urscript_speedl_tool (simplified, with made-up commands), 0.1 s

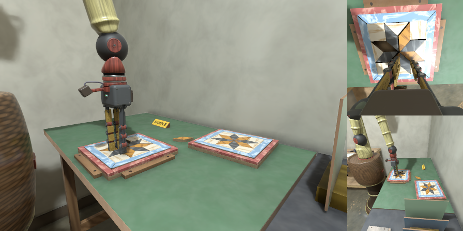R -165 196 515, 0 100 0, 68 0 -73, 34. Camera 1059, 0 20 98, 100 0 0

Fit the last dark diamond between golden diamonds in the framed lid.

speedl(in_tool([0.000, 0.000, 0.000, 0.00, 0.00, 0.00]), a=5)
rq_move(170)
